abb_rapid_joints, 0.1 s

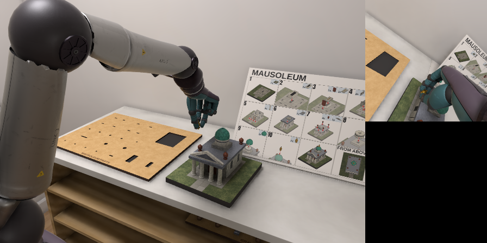R joints 58 22 55 93 -22 37 4, 585 -104 140, 1 0 -100, 100 -5 1, 3, tips 16 37 124, 24 55 126, 6 54 125, -10 43 56, -22 42 51. Torso joints 520. Base. Camera -121 -458 486, 79 46 -40, 50 -86 0
MoveAbsJ [58.3,22.3,55.3,93.1,-21.8,36.8,4.5], vmax, fine, tool0;
g_MoveTo 2.9;
Set_thumb [15.6,36.8,123.8];
Set_index [23.7,55.0,125.7];
Set_middle [6.4,54.5,125.2];
Set_ring [-10.1,43.2,55.7];
Set_little [-22.0,41.6,50.8];
Set_torso [520.3];
Set_base [0.0,0.0,0.0];

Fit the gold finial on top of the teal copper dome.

MoveAbsJ [64.5,24.1,58.4,85.1,-18.8,44.6,-2.9], vmax, fine, tool0;
g_MoveTo 0.0;
Set_thumb [16.3,46.3,121.1];
Set_index [22.8,49.0,123.3];
Set_middle [6.1,50.1,123.1];
Set_ring [-10.2,43.5,55.6];
Set_little [-21.4,41.2,51.2];
Set_base [0.0,0.1,0.0];
